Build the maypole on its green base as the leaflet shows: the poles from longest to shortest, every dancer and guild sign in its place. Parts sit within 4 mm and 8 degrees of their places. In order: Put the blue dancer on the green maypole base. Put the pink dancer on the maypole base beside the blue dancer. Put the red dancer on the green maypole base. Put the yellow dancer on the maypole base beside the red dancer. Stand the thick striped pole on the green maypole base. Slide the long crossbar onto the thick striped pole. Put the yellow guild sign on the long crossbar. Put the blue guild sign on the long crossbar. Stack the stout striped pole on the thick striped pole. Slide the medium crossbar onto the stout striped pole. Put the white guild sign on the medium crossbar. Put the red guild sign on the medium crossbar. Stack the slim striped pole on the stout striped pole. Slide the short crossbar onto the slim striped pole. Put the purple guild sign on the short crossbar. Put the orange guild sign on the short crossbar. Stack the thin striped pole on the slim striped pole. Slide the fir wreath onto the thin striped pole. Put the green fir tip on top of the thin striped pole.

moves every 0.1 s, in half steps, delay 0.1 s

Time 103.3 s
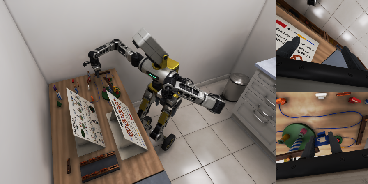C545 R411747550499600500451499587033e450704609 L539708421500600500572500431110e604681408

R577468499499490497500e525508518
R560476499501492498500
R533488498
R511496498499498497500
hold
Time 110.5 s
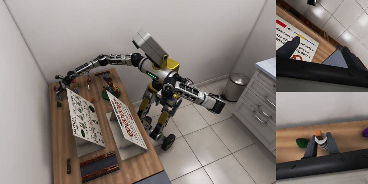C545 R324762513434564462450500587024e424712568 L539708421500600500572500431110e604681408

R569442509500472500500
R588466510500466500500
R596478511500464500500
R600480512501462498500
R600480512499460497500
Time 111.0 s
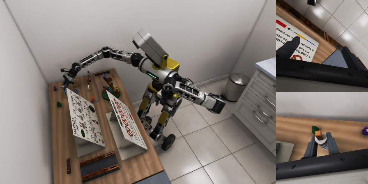C545 R342751515444564448432499573024e431708586 L539708421500600500572500431110e604681408

R600480512498460499500
R598480511500462500500
R599480514501462498500
R599480514501462498500
R599478514500460500500e544494542
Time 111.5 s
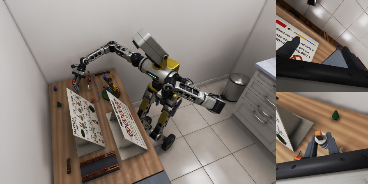C545 R371745519467564431410500543024e445703605 L539708421500600500572500431110e604681408

R599478514500460500500e543500538
R601480515498462499500
R601480517499462497500
R601480517501462498500
R599478516500460500500
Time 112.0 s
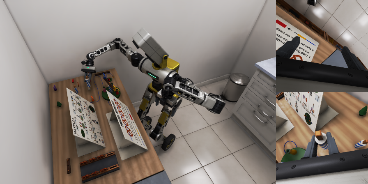C545 R397739524492564424401500510024e457703614 L539708421500600500572500431110e604681408

R601478517500460500500
R600478519498462499500e539508521
R600478519498462499500e538512519
R600480518501462498500
R600480519501462498500
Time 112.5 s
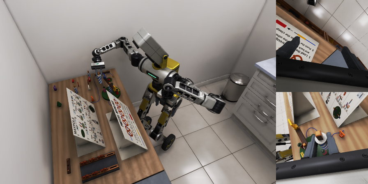C545 R424734528518564425403499476024e467704619 L539708421500600500572500431110e604681408

R599478520500462500500
R597478522500462500500
R583482518501466498500
R563486513499474497500
R536492507498486499500
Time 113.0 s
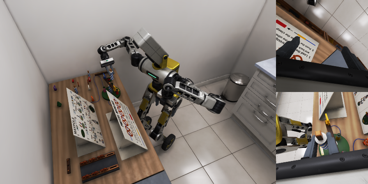C545 R448729534540565435415500447024e474705621 L539708421500600500572500431110e604681408

R512496502500494500500
hold
hold
R481504488
R462508475
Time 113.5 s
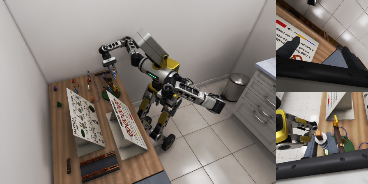C545 R450728534543564437418500443024e474705622 L539708421500600500572500431110e604681408

R450512468
R450514468
R466518477
R482522487e483504494
R491518495e493508497
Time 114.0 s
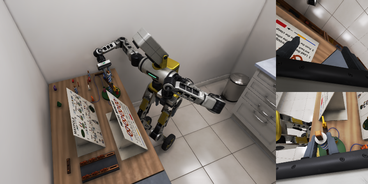C545 R439732527544564437418500443024e462704616 L539708421500600500572500431110e604681408

R496512499
R500510500
R502510501
R500506500
hold
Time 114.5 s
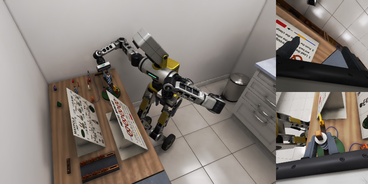C545 R439735526543564437417500443024e461704616 L539708421500600500572500431110e604681408

hold
hold
R500508500
R500514500
R500514500
R500508500500500500515
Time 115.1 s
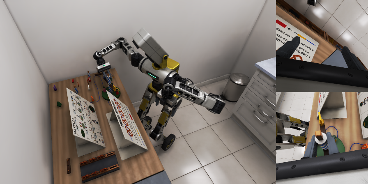C545 R439737526543564437418500443024e461704616 L539708421500600500572500431110e604681408

hold
hold
hold
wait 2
R490484515
R477468532
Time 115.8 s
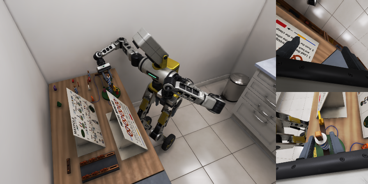C545 R439738527543564437418500443039e461704616 L539708421500600500572500431110e604681408

R469454548
R464448555500502500495
R460454560504508500500
R463470559512514496500
R470498551519520494500
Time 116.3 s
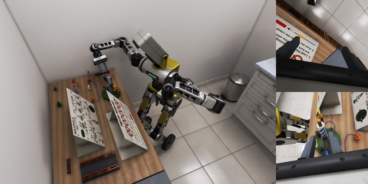C545 R428725542540566437414503448034e464703617 L539708421500600500572500431110e604681408

R479520539524524494500
R483530534526526495500e513494505
R483532534526528495500e513494505
R483532534526530495500e513494505
R483532534526528495500
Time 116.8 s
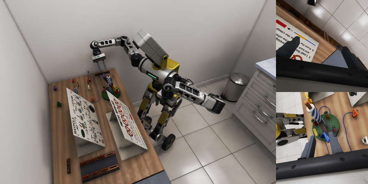C545 R423732552529578445405517473034e468701619 L539708421500600500572500431110e604681408

R483532534526528495500
R483532534524528494500
R485530535523528496500
R484530537526528495500
R484530537526528495500
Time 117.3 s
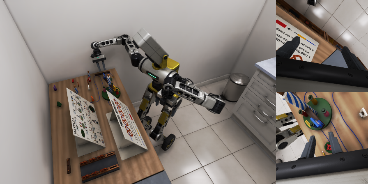C545 R419741561521588457403525503034e470698620 L539708421500600500572500431110e604681408

R485530535526528495500
R484530537526528495500
R484530537526528495500
R485530535526528495500
R487528536526528495500
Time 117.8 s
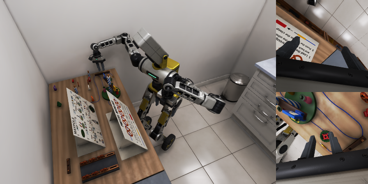C545 R414749571517595474410525534034e469694619 L539708421500600500572500431110e604681408

R486528537524528494500
R486528537524528494500e489500496
R487530536526526495500
R487528536526526495500
R487528536526528495500
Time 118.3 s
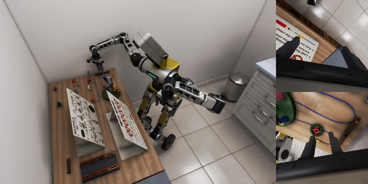C545 R411756580517598490421520558034e466693617 L539708421500600500572500431110e604681408

R487528536526528495500
R488528536526528495500
R488526536526528495500
R488526536524528494500
R487528536524528494500
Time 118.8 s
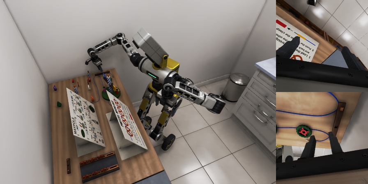C545 R408763589522597507441508580034e460692614 L539708421500600500572500431110e604681408

R488528536526528495500
R489526534525526497500
R491522531520522497500
R493516523517518496500
R496508511510510497500
